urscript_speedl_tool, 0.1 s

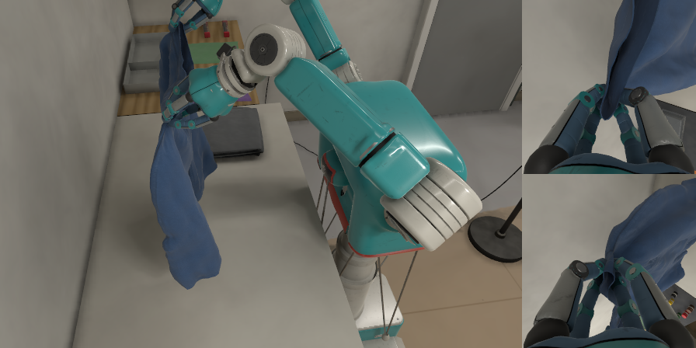R -194 378 875, -72 60 -35, 67 44 -60, 0, tips 0 -9 124, 8 0 125, 0 5 127, -9 0 124. L -147 382 541, -78 60 14, 47 43 77, 4, tips 0 8 124, 7 0 126, 0 -9 126, -7 0 126. Base. Camera 946, 0 69 72, 100 0 0

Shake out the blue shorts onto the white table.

speedl(in_tool([0.000, 0.000, 0.000, 0.00, 0.00, 0.00]), a=5) # right
rq_move(255) # right
set_thumb([0.000, 0.000, 0.000]) # right
set_index([0.000, 0.000, 0.000]) # right
set_middle([0.000, 0.000, 0.000]) # right
set_ring([0.000, 0.000, 0.000]) # right
speedl(in_tool([0.000, 0.000, 0.000, 0.00, 0.00, 0.00]), a=5) # left
rq_move(255) # left
set_thumb([0.000, 0.000, 0.000]) # left
set_index([0.000, 0.000, 0.000]) # left
set_middle([0.000, 0.000, 0.000]) # left
set_ring([0.000, 0.000, 0.000]) # left
set_base([0.000, 0.000, 0.00])
